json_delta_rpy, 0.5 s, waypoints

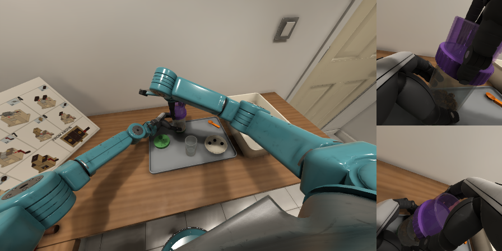R 577 -170 947, 0 1 -100, 70 -71 0, 68, tips 14 6 124, 22 88 126, 4 89 125. L 579 -170 867, -22 -85 -47, -97 24 0, 59, tips 15 -8 124, 21 -82 126, 4 -82 125. Base. Head -24 47. Camera 152 -33 1332, 62 -28 -73, -41 -91 0

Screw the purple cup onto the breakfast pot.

{"right": {"position": {"x": 0.0, "y": -3.9, "z": -0.7}, "rotation": {"roll": -0.5, "pitch": 0.3, "yaw": -55.5}, "grip": 0.55, "thumb": {"thumb_x": 3.9, "thumb_y": 29.6, "thumb_z": -3.9}, "index": {"index_x": -1.1, "index_y": -19.2, "index_z": -1.1}, "middle": {"middle_x": 0.5, "middle_y": -11.5, "middle_z": -1.1}}, "left": {"position": {"x": 0.3, "y": -0.6, "z": -0.3}, "rotation": {"roll": 0.0, "pitch": -0.1, "yaw": 0.1}, "grip": 0.46, "thumb": {"thumb_x": 2.3, "thumb_y": -31.3, "thumb_z": -5.0}, "index": {"index_x": -0.7, "index_y": 20.5, "index_z": -3.1}, "middle": {"middle_x": 0.1, "middle_y": 11.6, "middle_z": -2.1}}}
